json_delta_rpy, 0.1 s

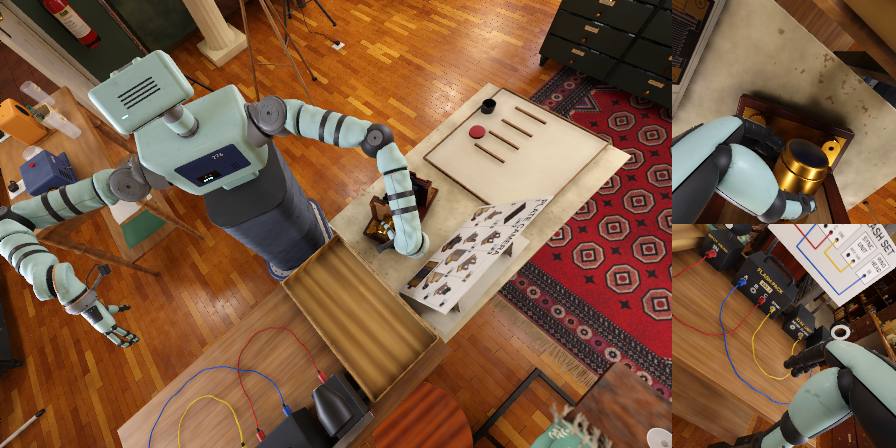R 460 -340 320, 0 0 -100, 98 17 0, 81, tips 13 -10 103, 18 89 104, 3 90 105. L 411 418 103, -92 -18 -36, -31 -24 92, 38, tips 14 -13 105, 20 -63 105, 6 -63 105. Base. Camera 788 295 1037, -45 -3 -89, 34 92 -20

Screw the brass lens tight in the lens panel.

{"left": {"grip": 0.29, "thumb": {"thumb_x": -1.1, "thumb_y": 12.9, "thumb_z": 5.0}, "index": {"index_x": 0.7, "index_y": -5.8, "index_z": 1.7}, "middle": {"middle_x": 0.5, "middle_y": -6.0, "middle_z": 2.3}}}
